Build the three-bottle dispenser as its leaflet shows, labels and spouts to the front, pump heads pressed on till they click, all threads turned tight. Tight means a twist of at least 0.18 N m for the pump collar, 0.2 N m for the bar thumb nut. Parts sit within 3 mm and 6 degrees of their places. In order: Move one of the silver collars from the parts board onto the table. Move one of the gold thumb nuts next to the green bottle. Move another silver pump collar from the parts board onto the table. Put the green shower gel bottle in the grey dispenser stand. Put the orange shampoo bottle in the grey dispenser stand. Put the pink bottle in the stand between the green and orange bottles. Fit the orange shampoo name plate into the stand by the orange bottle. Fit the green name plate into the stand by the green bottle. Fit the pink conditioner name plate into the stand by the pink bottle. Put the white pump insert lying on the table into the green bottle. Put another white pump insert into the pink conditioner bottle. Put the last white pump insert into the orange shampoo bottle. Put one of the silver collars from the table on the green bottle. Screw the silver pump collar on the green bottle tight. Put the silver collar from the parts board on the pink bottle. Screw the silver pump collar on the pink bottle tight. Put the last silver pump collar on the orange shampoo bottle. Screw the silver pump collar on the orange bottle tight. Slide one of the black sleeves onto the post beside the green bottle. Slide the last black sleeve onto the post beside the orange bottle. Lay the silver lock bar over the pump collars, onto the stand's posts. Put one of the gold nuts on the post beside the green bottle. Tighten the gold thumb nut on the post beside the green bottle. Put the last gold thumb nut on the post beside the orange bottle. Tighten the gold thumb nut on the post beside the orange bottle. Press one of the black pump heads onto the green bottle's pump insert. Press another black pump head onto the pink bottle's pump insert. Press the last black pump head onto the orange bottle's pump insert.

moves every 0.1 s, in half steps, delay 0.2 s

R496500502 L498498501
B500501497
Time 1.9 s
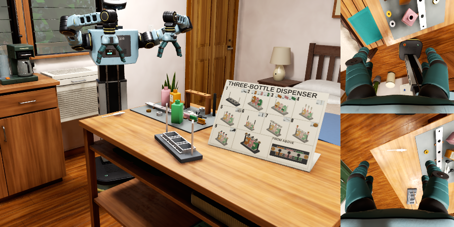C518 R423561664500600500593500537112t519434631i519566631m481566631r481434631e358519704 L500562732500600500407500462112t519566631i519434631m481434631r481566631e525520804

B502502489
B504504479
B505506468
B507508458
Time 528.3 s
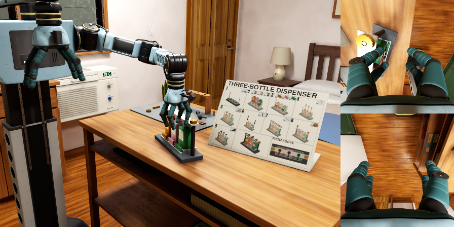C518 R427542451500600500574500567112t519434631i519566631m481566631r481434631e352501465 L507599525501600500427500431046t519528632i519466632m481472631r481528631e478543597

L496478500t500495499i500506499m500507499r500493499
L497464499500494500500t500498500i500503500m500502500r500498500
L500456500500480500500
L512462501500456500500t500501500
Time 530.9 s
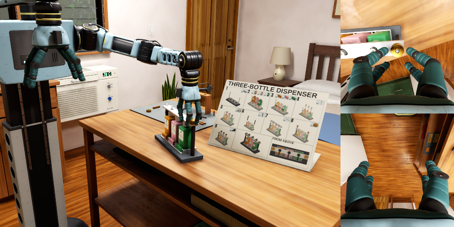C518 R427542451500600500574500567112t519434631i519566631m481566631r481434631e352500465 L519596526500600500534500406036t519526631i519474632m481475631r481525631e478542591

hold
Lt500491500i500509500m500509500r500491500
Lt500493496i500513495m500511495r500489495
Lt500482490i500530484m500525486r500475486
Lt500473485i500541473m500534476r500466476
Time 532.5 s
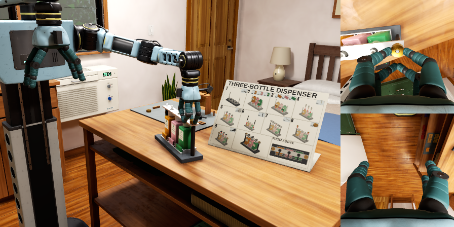C518 R427542451500600500574500567112t519434631i519566631m481566631r481434631e352500465 L519596526499600500530500405019t518518630i519483631m481495626r481505626e478542591

Lt500475488i500538476m500523484r500477484
hold
hold
hold
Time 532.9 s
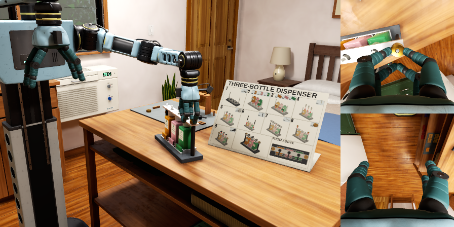C518 R427542451500600500574500567112t519434631i519566631m481566631r481434631e352500465 L519596526500600500523500403019t518517630i519483631m481495626r481505626e478542592

L496498502500508500500
L495498503500514500500
L495498503500518500500t500474487i499540474m500525483r500475483
L495498503500518500500t500471485i499543470m500528479r500472479
hold
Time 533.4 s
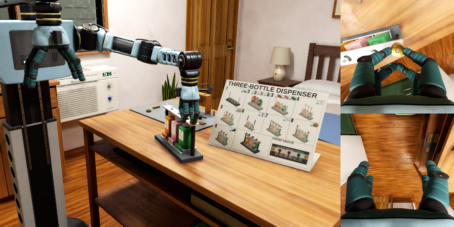C518 R427542451500600500574500567112t519434631i519566631m481566631r481434631e352501465 L519596527500600500519500402019t519517630i519483631m481495626r481505626e478542592

hold
hold
hold
hold
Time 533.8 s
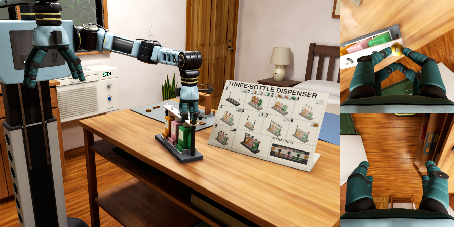C518 R427542451500600500574500567112t519434631i519566631m481566631r481434631e352501465 L518596527500600500513500401018t519517630i519483631m481495626r481505626e478542592

Lt500485494i500525488m500515491r500485491
Lt500499500i500499500m500501500r500501500
Lt500502500i500498500m500498500r500502500
Lt500504500i500496500m500496500r500504500
Lt500507500i500495500m500489502r500510502
Lt500508501i500494500m500486503r500513503
Lt500503501m500487504r500513504
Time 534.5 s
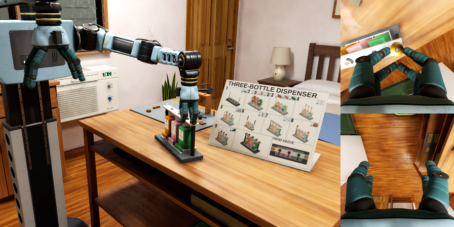C518 R426542451500600500574500567112t519434631i519566631m481566631r481434631e352501465 L518596527500600500512500401025t519520630i519479631m481492627r481508627e478542592

Li500496500m500490503r500510503
L499498498499476498500
L504498491499430498500
L509498486499386498500i500501500m500498500r500502500
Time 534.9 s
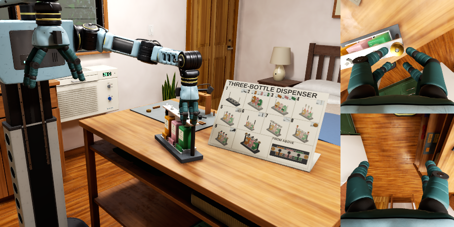C518 R426542451500600500574500567112t519434631i519566631m481566631r481434631e352501465 L518596527500600500513500401035t519525631i519474631m481478631r481522631e478542592

L511498483500358500500t500501500
L514498484500348500500i500502500
L515498485500344500500
L518496491499342498500
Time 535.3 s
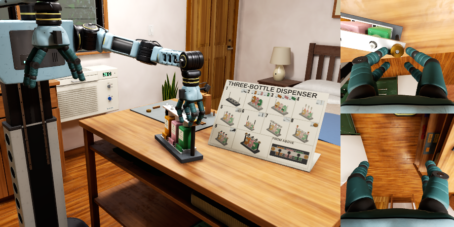C518 R427542451500600500574500567112t519434631i519566631m481566631r481434631e352500465 L520596525500600500566500425035t519525631i519474631m481476631r481525631e477542590

L521496496499342498500
L522498502499342498500
L520498508500342500500
L516498510500368500500
